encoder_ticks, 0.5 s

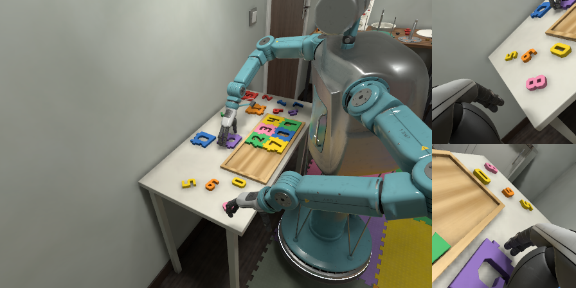R joints 87 49 -105 103 78 -30 -5, 489 -143 24, 0 1 -100, 47 88 1, 96, tips 15 -13 123, 21 106 124, 4 107 125. L joints 51 98 -64 124 80 -30 1, 409 381 104, 0 1 -100, -88 48 0, 96, tips 15 12 123, 21 -106 124, 4 -106 125. Torso joints 235. Base. Camera 430 874 766, 10 -79 -61, -100 -7 -7
3036,2603,849,3225,2930,1711,1986,96,15,-13,123,21,106,124,4,107,125,2625,3160,1321,3455,2960,1706,2065,96,15,12,123,21,-106,124,4,-106,125,235,0,0,2048

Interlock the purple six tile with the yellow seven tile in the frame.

3028,2598,848,3218,2926,1717,1985,96,15,-13,123,21,107,124,4,107,125,2625,3160,1321,3455,2960,1706,2065,96,15,12,123,21,-106,124,4,-106,125,235,0,0,2048
